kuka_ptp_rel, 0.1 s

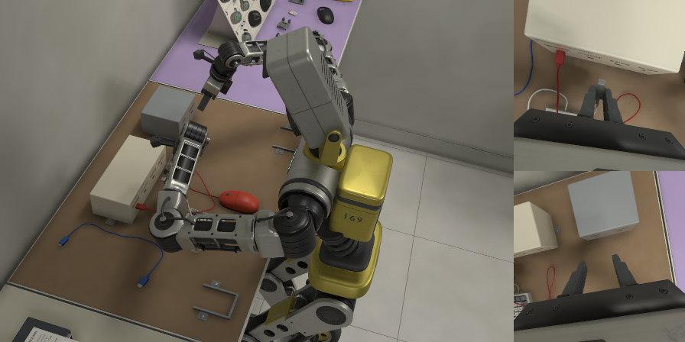R joints 77 69 -67 116 -104 87 -136, 457 -305 158, 36 1 -93, 1 -100 0, 47. L joints 73 9 -78 97 -126 99 -99, 458 -26 86, 35 1 -94, 1 -100 -1, 15. Torso joints 361. Base. Camera -59 1112 1410, 16 -68 -72, -95 -30 7

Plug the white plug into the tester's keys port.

R: PTP_REL {A1 -0.47, A2 1.88, A3 0.35, A4 -1.09, A5 0.82, A6 -0.94, A7 -2.74}
L: PTP_REL {A1 -0.53, A2 -1.41, A3 -0.97, A4 -3.22, A5 -0.80, A6 -2.03, A7 -0.86}
L: GRIP(0.2)
